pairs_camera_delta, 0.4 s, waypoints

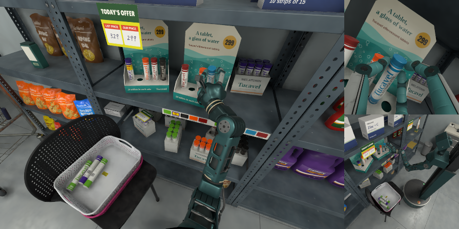R 169 -160 591, 27 -80 53, 96 15 -25, 25, tips 0 -35 157, 13 8 153, -10 6 152. Base. Head 9 43. Camera 851, 0 -74 -68

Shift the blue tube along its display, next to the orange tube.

position x=+6 y=+7 z=+24 rotation rx=-4.6 ry=-1.7 rz=+1.9 grip=-14 thumb thumb_x=+0 thumb_y=+7 thumb_z=-1 index index_x=-5 index_y=-2 index_z=-2 middle middle_x=+4 middle_y=-2 middle_z=-1
